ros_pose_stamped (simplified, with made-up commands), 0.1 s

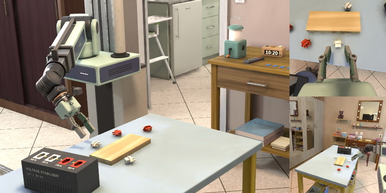R 450 464 54, -11 70 -70, 99 15 0, 40. Base. Camera 1514 1700 686, -71 -63 -30, -66 75 -4
pose: {position: {x: 0.4495, y: 0.4635, z: 0.0545}, orientation: {x: -0.601, y: -0.701, z: -0.251, w: 0.291}}
gripper: {position: 0.0404}
base: {forward: 0.0000, left: 0.0000, turn_left: 0.000}

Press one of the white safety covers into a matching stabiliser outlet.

pose: {position: {x: 0.4492, y: 0.4639, z: 0.0543}, orientation: {x: -0.602, y: -0.700, z: -0.250, w: 0.290}}
base: {forward: 0.0000, left: -0.0001, turn_left: 0.000}
